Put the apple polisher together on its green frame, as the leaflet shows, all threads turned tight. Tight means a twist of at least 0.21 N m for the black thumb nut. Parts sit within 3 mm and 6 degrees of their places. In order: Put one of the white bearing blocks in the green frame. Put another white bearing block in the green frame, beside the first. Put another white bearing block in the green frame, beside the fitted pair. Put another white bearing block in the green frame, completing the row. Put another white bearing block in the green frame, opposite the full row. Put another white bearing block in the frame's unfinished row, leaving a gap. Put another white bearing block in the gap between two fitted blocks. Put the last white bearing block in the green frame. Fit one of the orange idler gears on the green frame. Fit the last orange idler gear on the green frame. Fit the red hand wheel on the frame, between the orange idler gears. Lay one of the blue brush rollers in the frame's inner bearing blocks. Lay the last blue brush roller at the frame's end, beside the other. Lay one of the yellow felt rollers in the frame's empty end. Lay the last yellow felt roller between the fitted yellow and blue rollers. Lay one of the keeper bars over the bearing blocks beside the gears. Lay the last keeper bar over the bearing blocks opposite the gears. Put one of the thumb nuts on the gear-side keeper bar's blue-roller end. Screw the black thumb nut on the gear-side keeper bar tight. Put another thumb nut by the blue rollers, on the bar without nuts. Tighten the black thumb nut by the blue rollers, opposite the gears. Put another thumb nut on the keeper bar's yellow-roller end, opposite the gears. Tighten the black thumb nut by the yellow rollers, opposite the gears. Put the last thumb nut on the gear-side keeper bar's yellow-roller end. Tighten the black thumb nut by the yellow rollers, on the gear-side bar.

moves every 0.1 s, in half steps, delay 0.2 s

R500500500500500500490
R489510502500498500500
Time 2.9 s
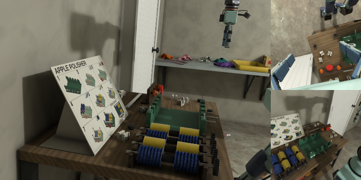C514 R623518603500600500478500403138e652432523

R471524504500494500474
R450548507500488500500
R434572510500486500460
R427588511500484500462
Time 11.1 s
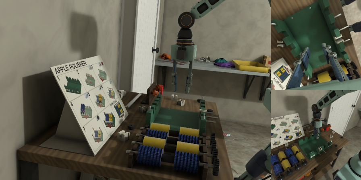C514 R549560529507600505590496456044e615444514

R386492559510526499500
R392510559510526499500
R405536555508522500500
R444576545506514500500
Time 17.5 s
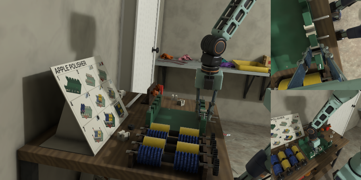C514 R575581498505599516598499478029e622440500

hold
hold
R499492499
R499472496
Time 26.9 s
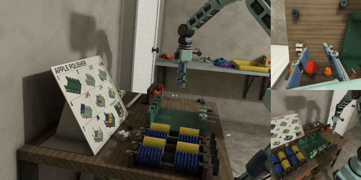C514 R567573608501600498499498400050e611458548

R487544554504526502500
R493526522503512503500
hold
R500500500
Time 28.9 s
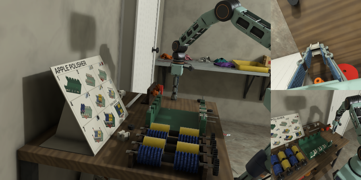C514 R565593621500600499475500403029e603475559

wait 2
R500474500
R502448493500496500500
R511432458500476500500
R520434420500454500500
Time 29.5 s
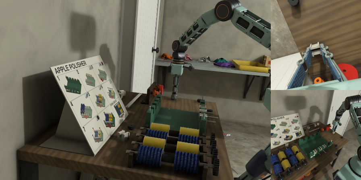C514 R565589621500600500475500403029e605471557

R529438394499438499500e541412432
R534446384499432499500
R534452382499430499500
R534452379497428497500
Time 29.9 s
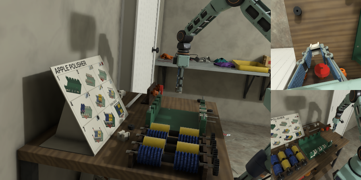C514 R570576603500600500511500401029e614453544

R533452377497426497500
R533456377499426499500
R534462373499426499500
R536474375497426497500
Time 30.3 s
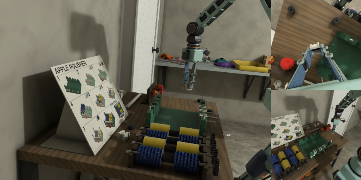C514 R577565577500600500561500421029e630439529

R533500380497428497500
R528526393499436499500
R518546427499456499500
R510554467499480499500
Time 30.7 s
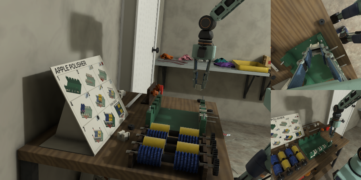C514 R584562551500600500593500464029e641433519

R503538492497494500500
hold
hold
hold
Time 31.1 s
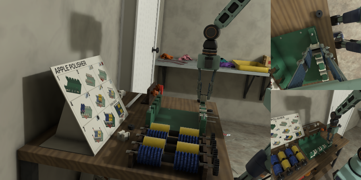C514 R586571544501600500598499478029e638434521

R497506500
R497514500
R500524500
R500534500
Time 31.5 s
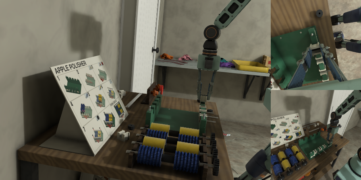C514 R586572544501600500598499478029e637435521

R500536500
R500534500
R500520500
hold
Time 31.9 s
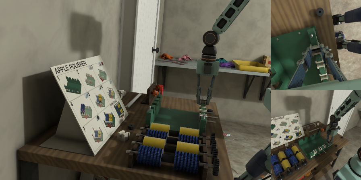C514 R586579544501600499598499478029e631437524

hold
R500502500500500500513
hold
hold
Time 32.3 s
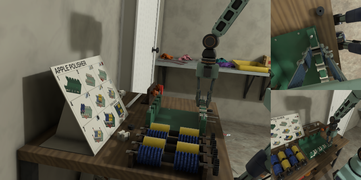C514 R586580544501600500598499478029e630437524

hold
R500486500
R500464500
R497438497
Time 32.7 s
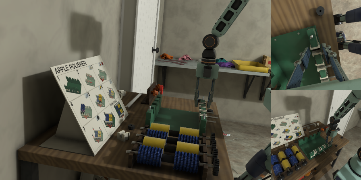C514 R586580544501600500598499478042e631437524

R492414491501496501500
R469418471501486501500
R437448444501474501500
R410476422504466502500
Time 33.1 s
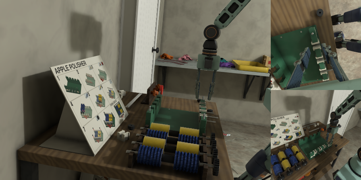C514 R584565542499600501598501480042e642433518

R403494412505460503500
R406504412504460504500
R404510414504462504500
R403512415504462504508
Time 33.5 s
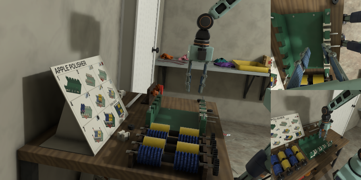C514 R566561526497600503600502507042e633435515

R403512412504460504500
R404512414504462504500
R406514415504462504500e430542469
R404516414505460503500
